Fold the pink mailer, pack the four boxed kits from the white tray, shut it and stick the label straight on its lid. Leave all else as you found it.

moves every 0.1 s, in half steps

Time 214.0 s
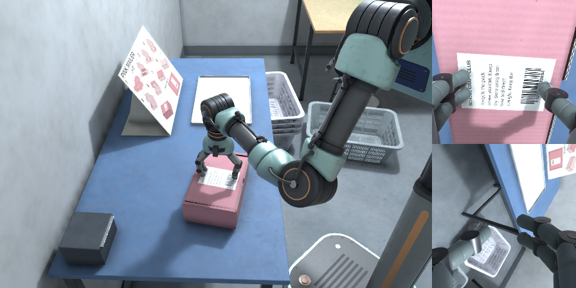C540 R610669547433564536443424531030t500476646i512523647m488523647e715630481 L502691444500600500597500476079t500548646i512453646m488453646e549636380

L504442499500500502500
L510424498501500504500
L517408494502500510500
L523408493503500514500
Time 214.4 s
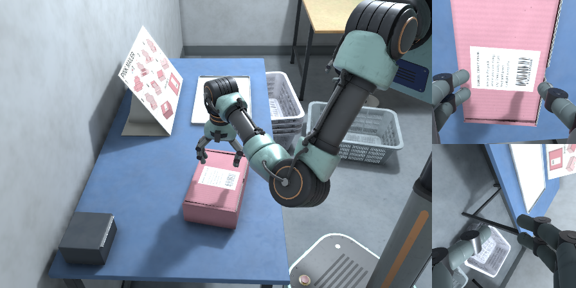C540 R610668547433565536443424531030t500476646i512523647m488523647e715630481 L504675444495600501597505476079t500548646i512453646m488453646e543630374

L518442496
L508480498500500502500
L502498500
hold
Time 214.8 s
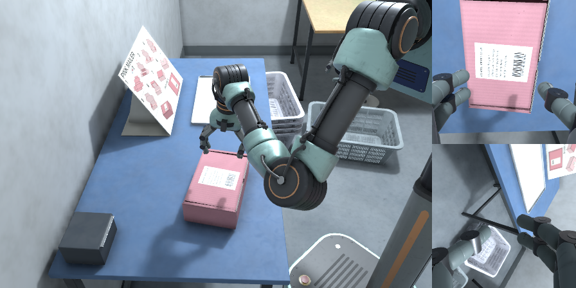C540 R610668547433564536443424531030t500476646i512523647m488523647e715630481 L506668444492600502597509476079t500548646i512453646m488453646e540627371

hold
hold
hold
hold
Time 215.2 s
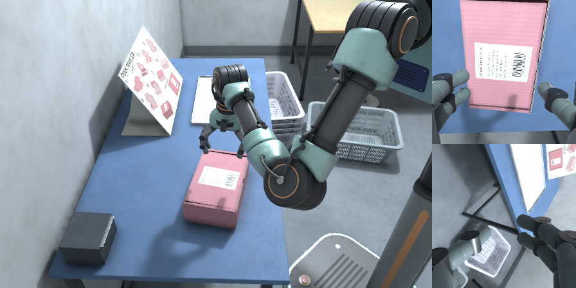C540 R610668547433565536443424531030t500476646i512523647m488523647e715630481 L506668443492600502597508476079t500548646i512453646m488453646e540627371

hold
hold
hold
hold
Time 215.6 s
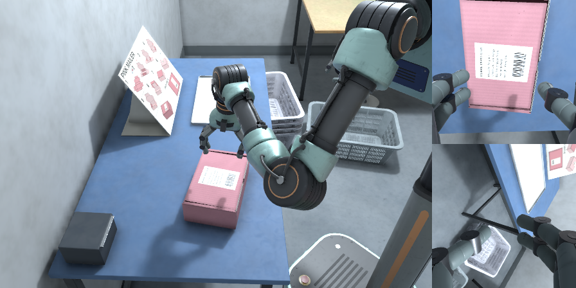C540 R610668547433565536443424531030t500476646i512523647m488523647e715630481 L506668444492600502597508476079t500548646i512453646m488453646e540627371

done
